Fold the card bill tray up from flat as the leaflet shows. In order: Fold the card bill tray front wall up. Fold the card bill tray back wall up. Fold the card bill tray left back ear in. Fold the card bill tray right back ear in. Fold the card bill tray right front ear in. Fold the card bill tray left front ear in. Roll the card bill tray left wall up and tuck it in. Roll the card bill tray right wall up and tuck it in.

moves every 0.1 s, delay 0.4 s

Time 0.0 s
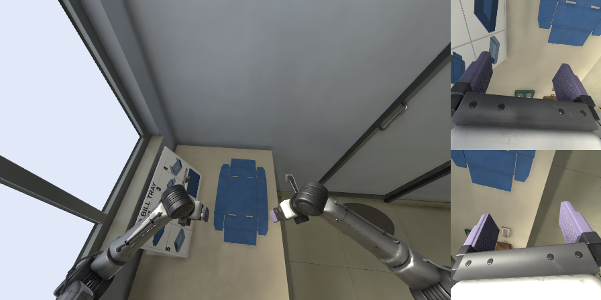C552 R554661300489599506595509529094e621619243 L469665299510599508599491488094e404647247 E505552

hold
R500498500 L500498500
R500493500e500493500 L500493500e500493500
R500485500e500485500 L500485500e500484500
R500479500e500479500 L500479500e500479500
R500475500e500477501 L500475500e500478502
R500475500e500478501 L500475500e500479502
R500478501e500479501 L500478501e500480501
R500481500e500480500 L500481500e500480500
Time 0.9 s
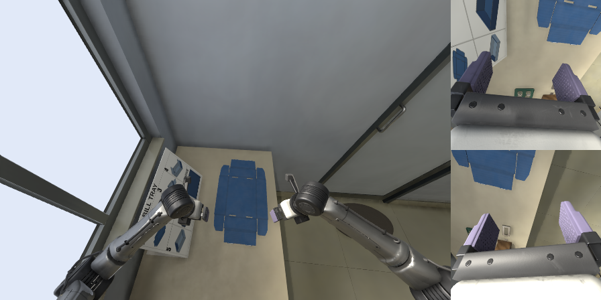C552 R555660300489599506595509529094e621620243 L469664299510599508599491488094e404648248 E505552

R500481500e500480500 L500481500e500480499
R500480500e500480500 L500480500e500479500
R500479500e500480500 L500479500e500480500
R500480500e500480500 L500480500e500480500
R500481500e500480500 L500481500e500480500
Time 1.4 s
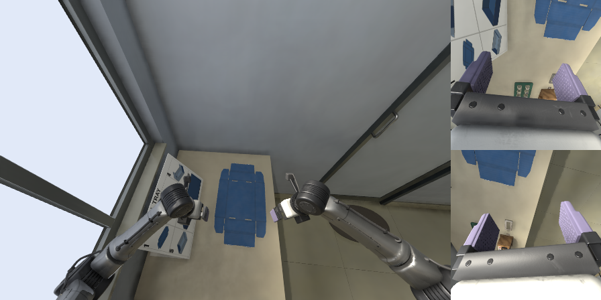C552 R554659300488599506595509529094e621620243 L469663299510599508599491488094e404648248 E505552

R500483500e500481499 L500483500e500480499
R500487500e499483498 L500487500e500482497
R500493500e499490499 L500493500e500489498
hold
hold
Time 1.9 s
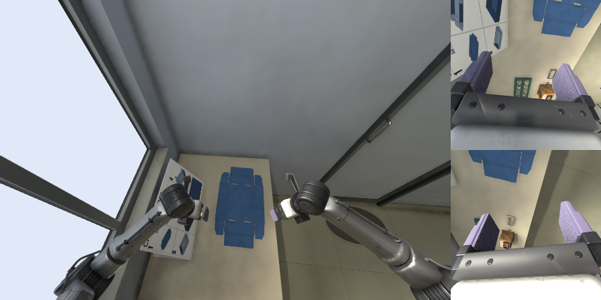C552 R554659300489599506595509529094e621620243 L469663299510599508599491488094e404648248 E505552

hold
hold
L500500500
B504500497
B512500490
B521500481
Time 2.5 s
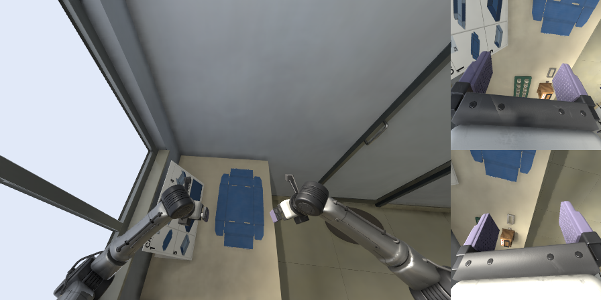C552 R554661300489599506595509529094e621619243 L469665299510599508599491488094e404647247 E505552

B531501473
B540502466
B548503459
B555505453
B560508449
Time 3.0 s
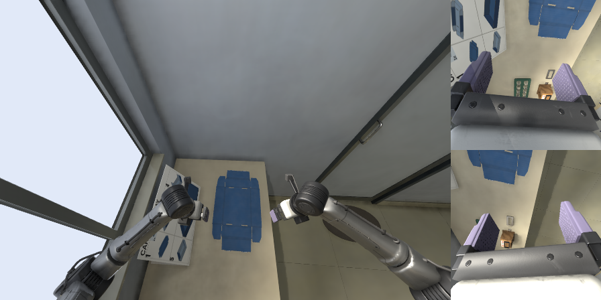C552 R554661300489599506595509529094e620619242 L469665299510599508599491488094e403647245 E505552

B563511446
B565514443
B565516443
B564519444
B561521446
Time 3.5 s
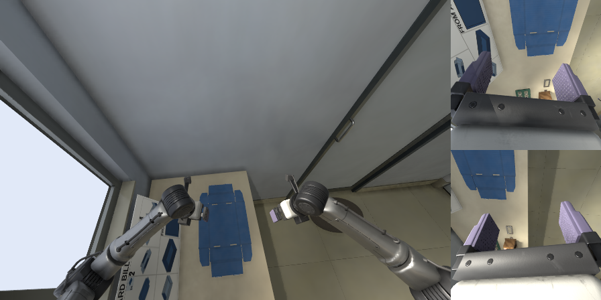C552 R554661300488599507595509529094e620619242 L469665299510599508599491488094e403647242 E505552

B556522449
B550522453
B543521458
B535519465
R500501498 B527516472
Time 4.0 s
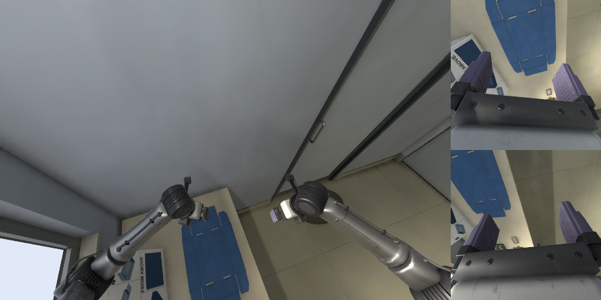C552 R554661300488599507595509529094e621619243 L468665299510599508599491488094e404647247 E505552

B518512480
B510506489
hold
hold
hold
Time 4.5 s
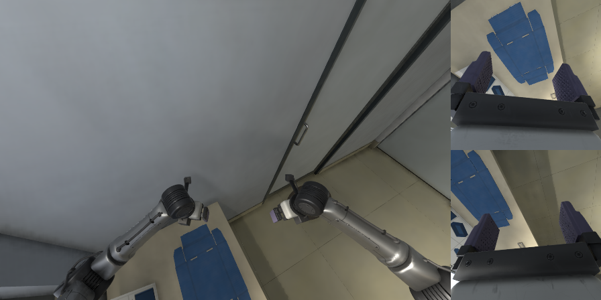C552 R554661300488599507595509529094e621620242 L469665299510599508599491488094e404647246 E505552

hold
hold
hold
E501501
E514512
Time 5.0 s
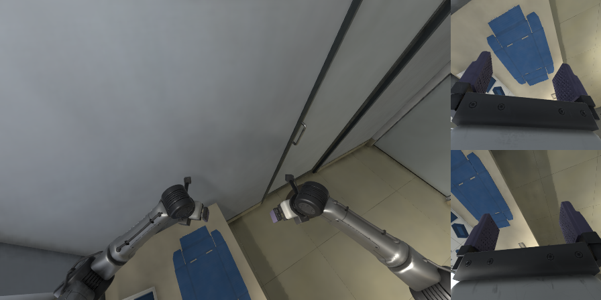C552 R554661300488599506595509529094e621619243 L469665299510599508599491488094e404647247 E505552

E538534
E561556
E569563
E554549
hold
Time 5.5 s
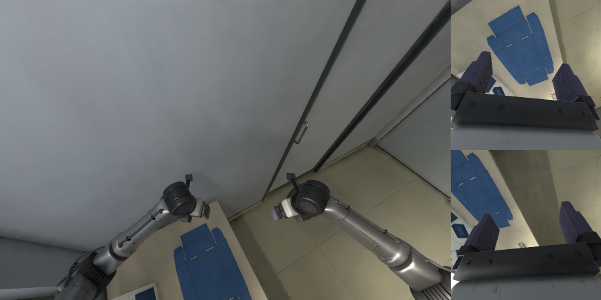C554 R556660298489599507596509526094e621619239 L471664300510599508598491485094e404646251 E507554

hold
hold
hold
hold
hold
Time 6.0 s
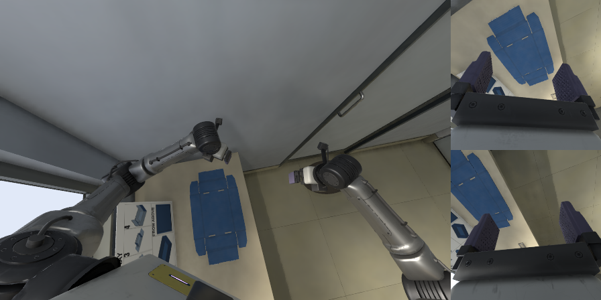C568 R572656285491599510600509499094e618615210 L490660310512599505590491458094e413642280 E523568

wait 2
R499501500500501500500
R498501501500503501500
R497502502500505502500
R496503502501507502500
R495504503501508503500
R494505503500510503500
R494505504500512504500
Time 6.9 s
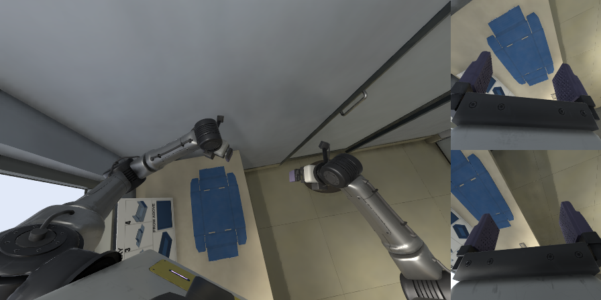C568 R572656284491599510599510496094e618615210 L491660310512599504590491458094e413642281 E523569

R492506505501514505500
R491507505500516505500
R490508505500517506500
R489508505500519507500
R488509505500521508500e493509499
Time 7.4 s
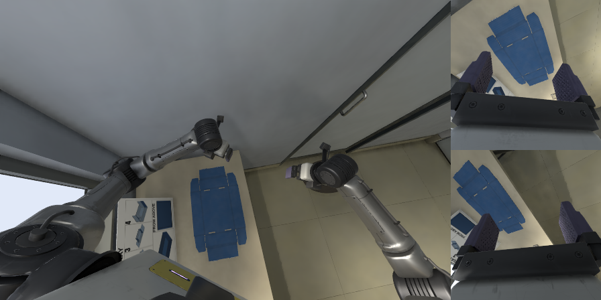C568 R570659286487598512596516479094e616618209 L491660310512599504590491458094e413642281 E523569

R487509506499522509500
R488510506498523509500
R486510506498525510500
R485511506498526511500e488513496
R486511506497527512500e488513496
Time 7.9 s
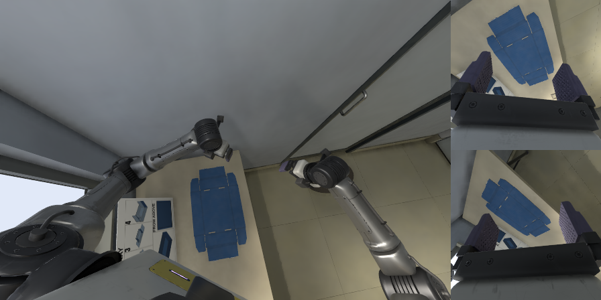C568 R564663289480596518581527447094e612624209 L491660310512599504590491458094e413642281 E523569

R486511506496529513500e487514496
R485512505495530514500e486515495
R484512505494530515500e484515494
R485512505494531516500e483516493
R485512505493532517500e482516492
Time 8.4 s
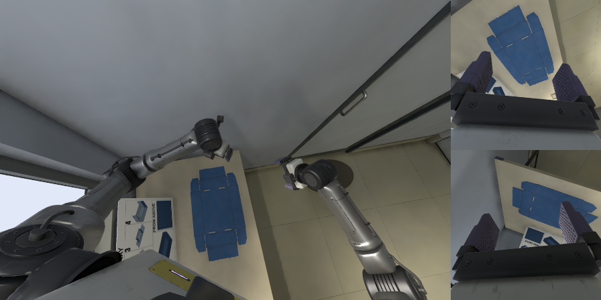C568 R556669292471592525541536416094e605631207 L491660310512599504590491458094e413642281 E523569

R485513503492533518500e482515491
R485514503491533518500e481514491
R486514502490534519500e480515490
R486514502489534520500e479515489
R486514501489534521500e479514489
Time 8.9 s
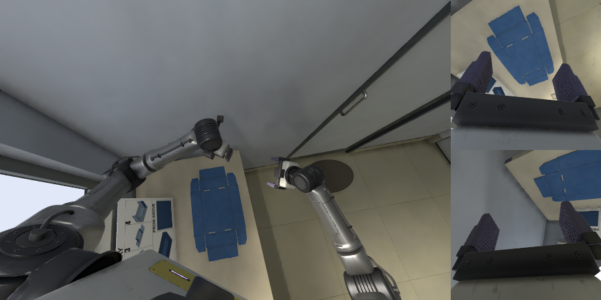C568 R548675295462586534477527407094e596640204 L491660310512599504590491458094e413642281 E523569

R487514500489534522500e479513488
R488515499488533522500e478512487
R489515498488533522500e477511487
R489515498487533523500e477510487
R490516497487533524500e477510486
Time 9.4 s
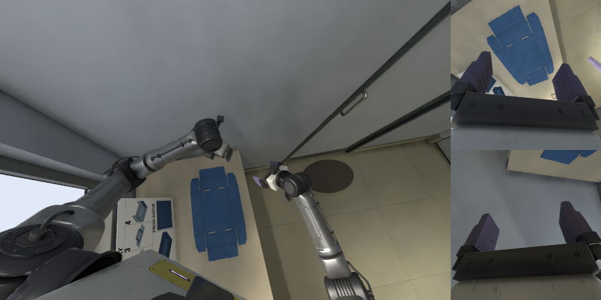C568 R540683296457579544421491439094e585648198 L491660310512599504590491458094e413642281 E523569

R490516496487533524500e477509486
R490516494487532524500e477508485
R491516493487531524500e477507485
R492516492487530523500e477506485
R493516491487530523500e478504485
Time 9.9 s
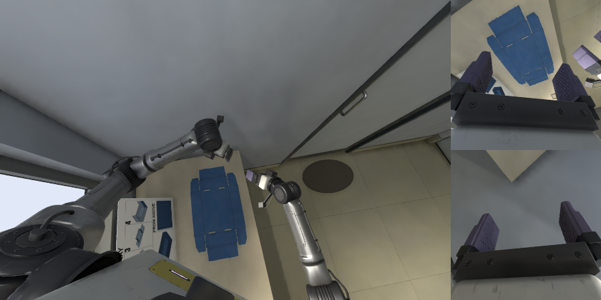C568 R534691295455572553414450495094e573654191 L491660310512599504590491458094e413642281 E523569

R493516490487529524500e478503485
R493516490488528523500e478503486
R493516489489528522500e478502486
R494515488489527522500e479501486
R494515487490526522500e480501486
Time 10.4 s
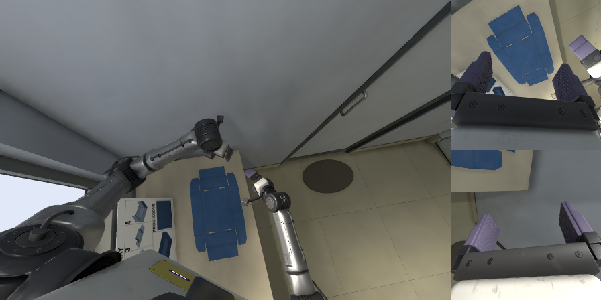C568 R529700291459567562465426557094e561657183 L491660310512599504590491458094e413642281 E523569

R495514487490525521500e480500487
R495514487490523519500e481499488
R495513487491522519500e482499489
R495513487492522518500e483499489
R495512486492520517500e483498489
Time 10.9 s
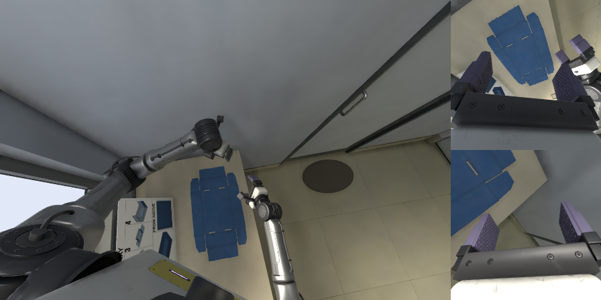C568 R526709285464564568531440574094e549658175 L491660310512599504590491458094e413642281 E523569

R496511487493519516500e484497490
R496510488494518515500e486497491
R496510488494516513500e487497492
R496509489495515512500e488498493
R496508490496514511500e489498493
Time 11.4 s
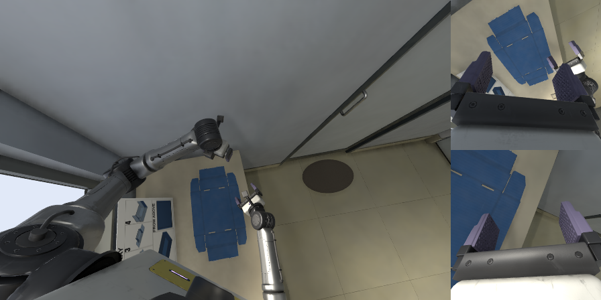C568 R523716278470565570575471559094e540657169 L491660310512599504590491458094e413642281 E523569

R498507490496512509500e490498494
R498506491496510508500e492497495
R498505493497509507500e493498496
R498504495498507506500
R498503495499505505500
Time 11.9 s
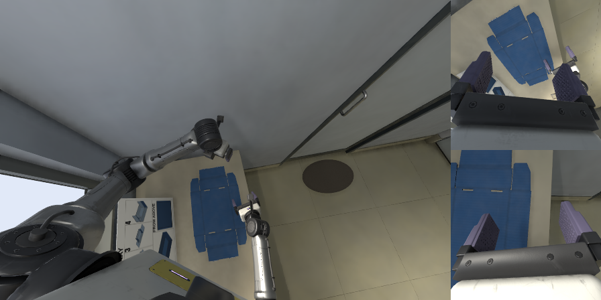C568 R521721271476565572594497534094e533656164 L491660310512599504590491458094e413642281 E523569

R499502496499504503500
R499501497499503502500
hold
hold
R501500501500500500460 L502502494508500502466e495495505
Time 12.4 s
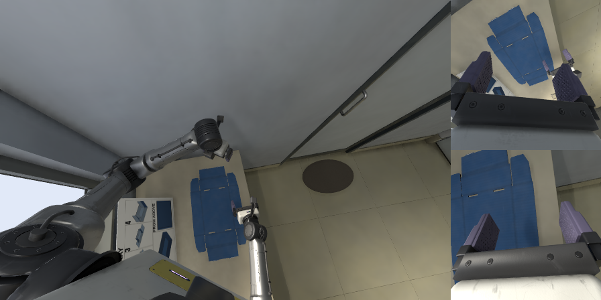C568 R520724268478566572598511519094e529655162 L491660310512599504590491458094e413642281 E523569

R500500501500500500460 L504504487516500504500e493495505
R500501500500500500460 L504506484518500504500e497500499
L503508484518500504500
R500500499500499500460 L502510484518501504500
R500499500500499500466 L502511483518501504500
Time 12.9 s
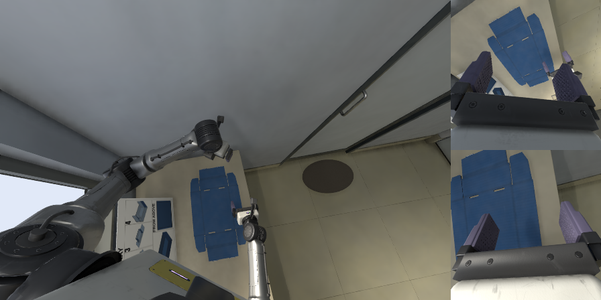C568 R520724267479566572598513516094e528655162 L491660310512599506590492458094e412642282 E523569

L501514483518501505500e503509486
L500517482518502505500e502511483
L499521481518503505500e500509484
L498524481518503505500
L497529480518504504500
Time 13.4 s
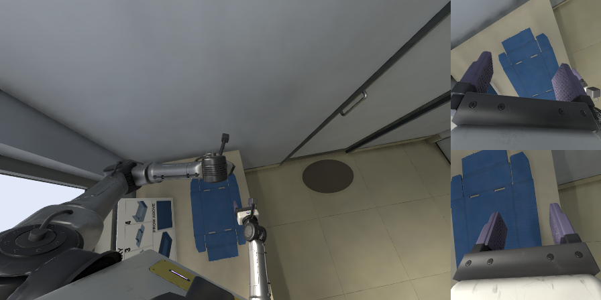C568 R520724267479566572598513517062e528655162 L493665300503591542589516458088e412643279 E523569

L495535478517506504500
L492540478515507504500
L491544479513508503500
L490546480509508501500
L489547482505509499500
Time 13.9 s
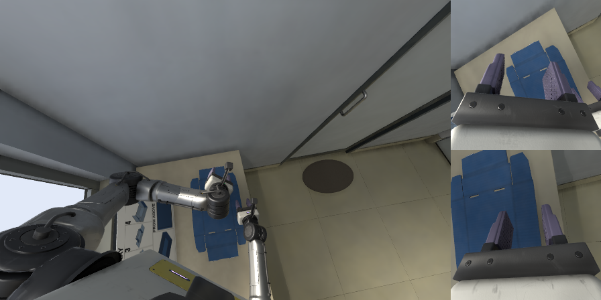C568 R520724267479566572598513517046e528655162 L492677290498571570585538463060e412648271 E523569

L488548484502510498500
L487549485498511496500
L487548486494512494500
L488545489491512492500
L490539491489512491500
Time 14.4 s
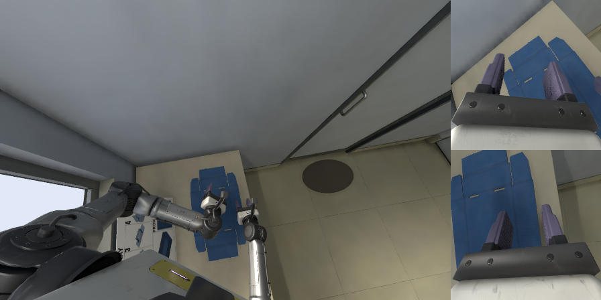C568 R520724267479566572598513517046e528655162 L488702279508554584578549461060e410651263 E523569

R500503500 L492533493488511490500
R500516500 L494527496486509490500
R500529501e517506514 L495522497485507490500
R501531501e520506517 L497518498485506490500
R502526500e517505515 L497515499485505492500
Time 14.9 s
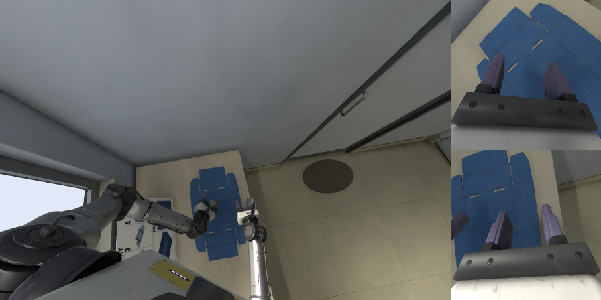C568 R520724267479566572598513517046e528655162 L481727272532560573572535440060e405650261 E523569

R501515499e510502509 L498509499490503496500
Re503501503
hold
hold
R496506499 L500508500
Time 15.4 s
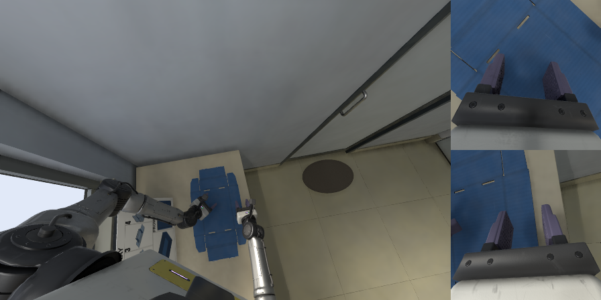C568 R520737267479566572598513517046e536657169 L479738270552569550567503426060e401647265 E523569

R494511498 L500515500
R496508498 L500515498
L500511499
L499506500
hold
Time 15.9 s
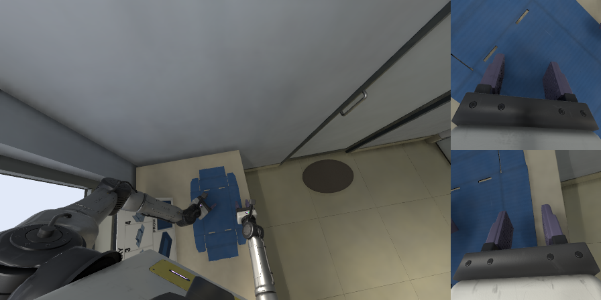C568 R520739267479566572598513517046e537658170 L478741270553570548566500425060e402647265 E523569

hold
hold
hold
hold
R500499498
hold
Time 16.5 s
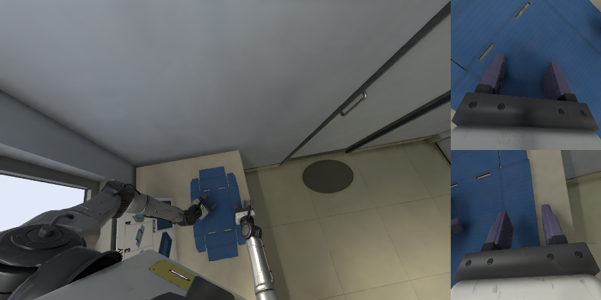C568 R519741267479566572598513517046e537658171 L479744270554569548566500425060e404649263 E523569

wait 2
R497505499 L499509499
R496510498 L499511499
R498509499 L498512499
R499505498
R497503497 L498512498499500501500
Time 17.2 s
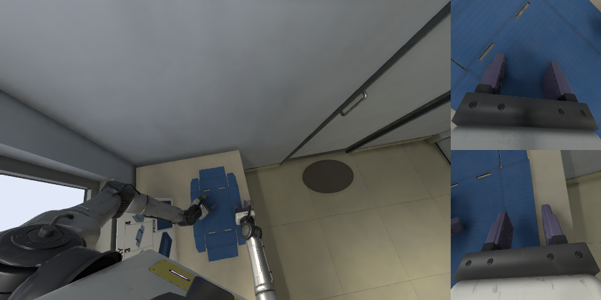C568 R519741266479566572598513517046e537658171 L479744270554569548566500425060e404649263 E523569

R494502497499500500500
R491502496 L497512498
R489501496 Le508503501
R490496496
R492490497
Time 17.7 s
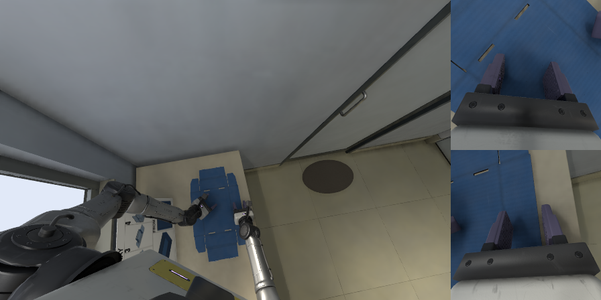C568 R517744266479566572598512517046e538658173 L479744270555568548566500425060e405649262 E523569

R490485497
R489483496499499504500e492497488
R486482496499499506500e497497488
R494486498500500506500
R509499500499500506500
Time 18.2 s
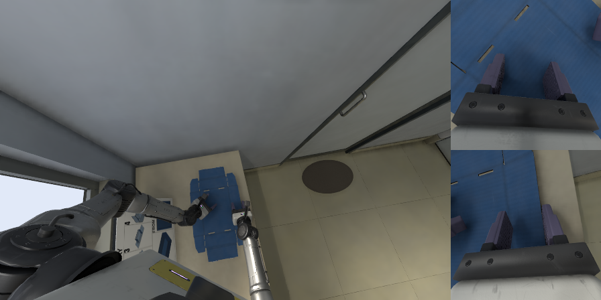C568 R516741266480567572598512516047e533658171 L479744270555568548566500425060e405649263 E523569

R521510502499500506500
R519510501499500504500
R508504499
hold
hold
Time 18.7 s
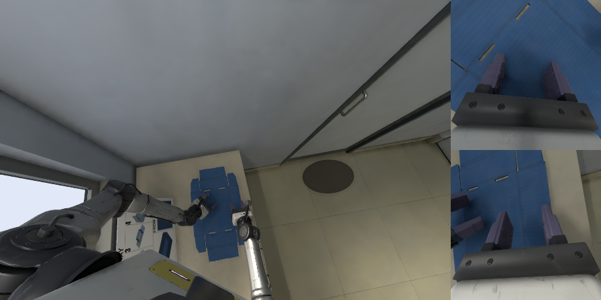C568 R514737266473566571596522517046e534657167 L479744270555568548566500425060e405649263 E523569

hold
hold
hold
R501501497
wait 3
R499510499501500494500
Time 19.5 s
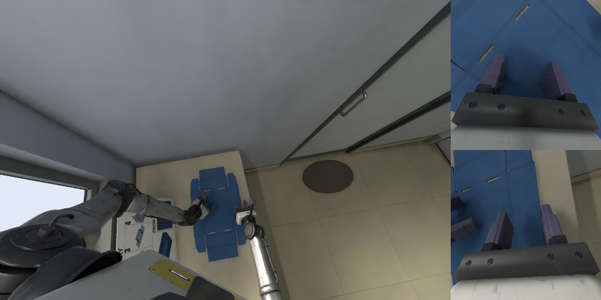C568 R518738266471565570596524517046e542658170 L479744270555568548566500425060e405649263 E523569

R499519499502500489500
R498516498501500492500
R499508497
R498503497500500499500
R494503496
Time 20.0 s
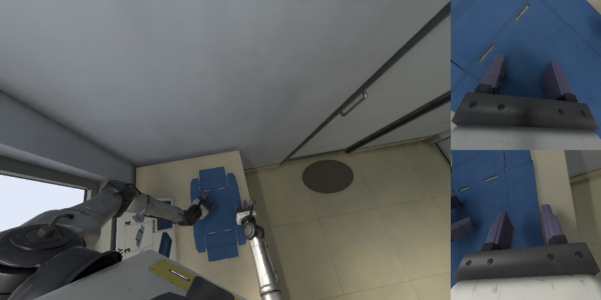C568 R518740266474566571596520517046e541658171 L479744270555568548566500425060e405649263 E523569

R491502496
R489502496
R491502496
hold
hold
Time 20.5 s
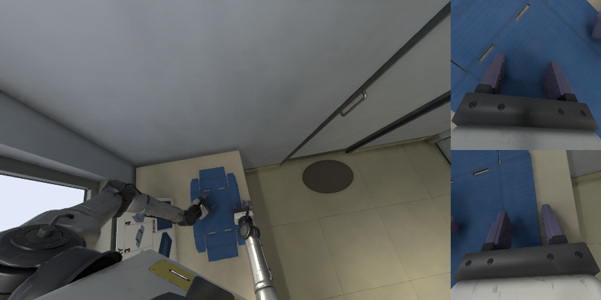C568 R517744266480566572598512517046e537658173 L479744270555568548566500425060e405649263 E523569

R493501497
R493499497
R493498497
R493496497
R492493497
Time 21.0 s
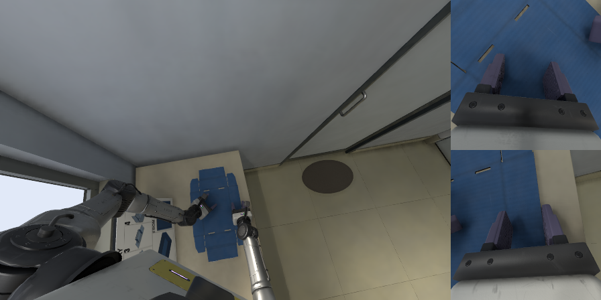C568 R516744266480566572598511517047e535658173 L479744270555568548566500425060e405649263 E523569

R492490497
R490488496499500503500
R489486496499500504500
R492486497500500505500
R497488498500500505500
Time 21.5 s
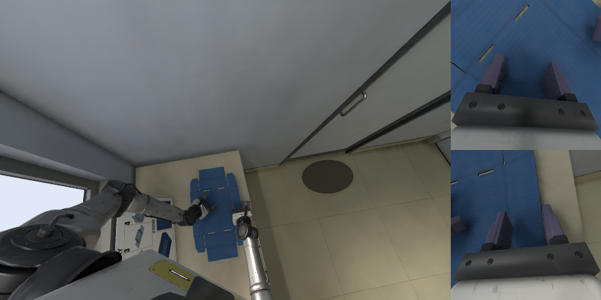C568 R516742266480567572598511517047e533658171 L479744270555568548566500425060e405649263 E523569

R509500500499500506500
R520511502499500507500
R521510502499500504500
hold
hold
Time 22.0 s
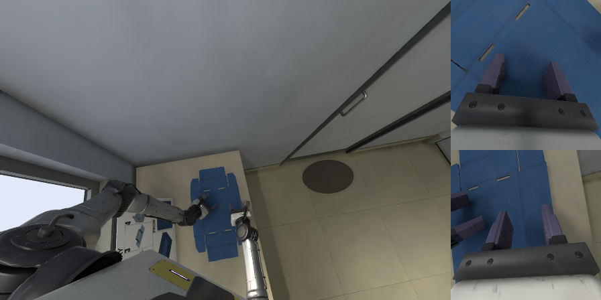C568 R512735265475566571597519517046e529656166 L479744270555568548566500425060e405649263 E523569

hold
hold
R500511498501500493500
R499520498502500487500
R498516498502500490500
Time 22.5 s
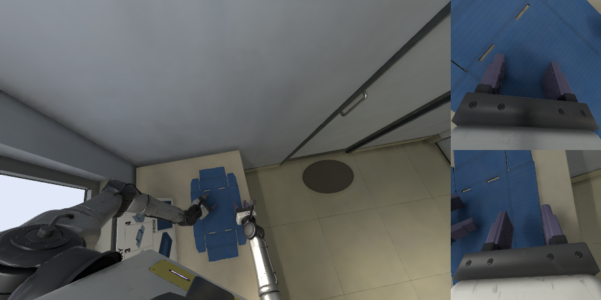C568 R518738266472565570596524516046e541658170 L479744270555568548566500425060e405649263 E523569

R499508498
R498503497
R495502497499500500500
R492502496
R489502496
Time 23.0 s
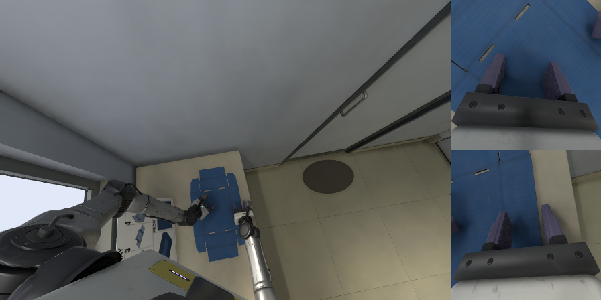C568 R517744266480566572598511517045e537658173 L479744270555568548566500425060e405649263 E523569

R491502496
R492501497
R492497497
R492492497
R490489497
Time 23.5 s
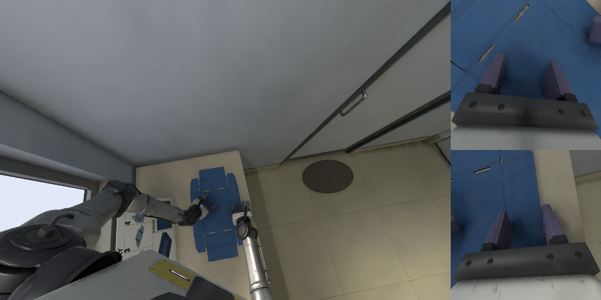C568 R516744266482566573598509516047e533658173 L479744270555568548566500425060e405649263 E523569

R490488496
hold
R491497497
hold
hold
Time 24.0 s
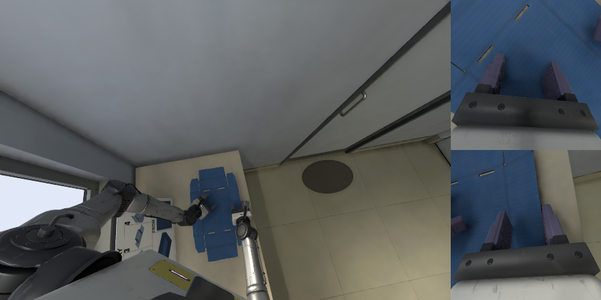C568 R515741266482567572598509516047e529657170 L479744270555568548566500425060e405649263 E523569

hold
hold
R507502499500500499540
R510504500500500497500
R502506498500500497500
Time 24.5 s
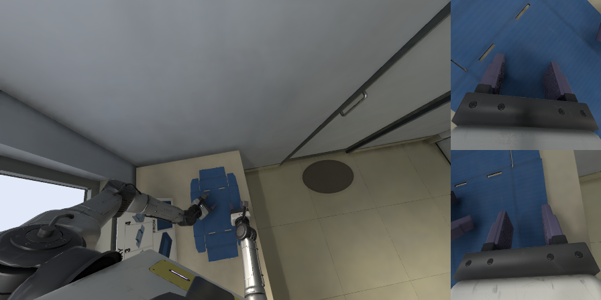C568 R513739265480567572598511517046e528657169 L479744270555568548566500425060e405649263 E523569

R490508497500500498500
R490509497
R496508498
R501506498
R500505497
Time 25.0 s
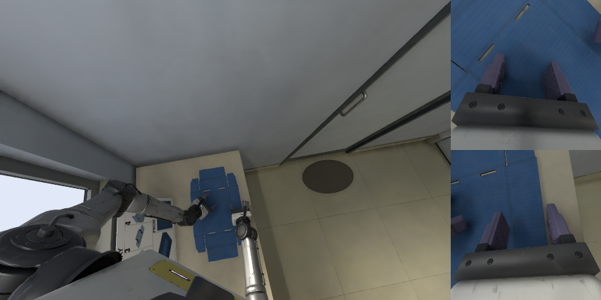C568 R514741265482567572598508517063e528657170 L479744270555568548566500425060e405649263 E523569

R496503497
R493502497500500500500
R490502496
R488502496
R490500496
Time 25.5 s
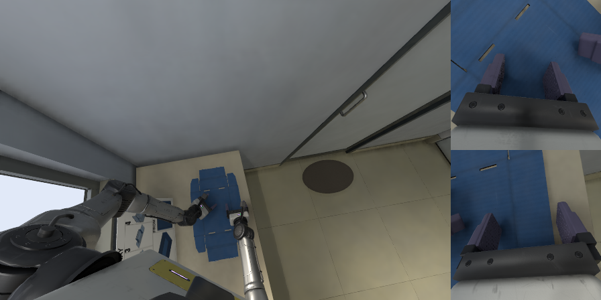C568 R512744265483567573598506517086e528657172 L479744270555568548566500425060e405649263 E523569

R492499496
R492497496
R492496496
hold
hold
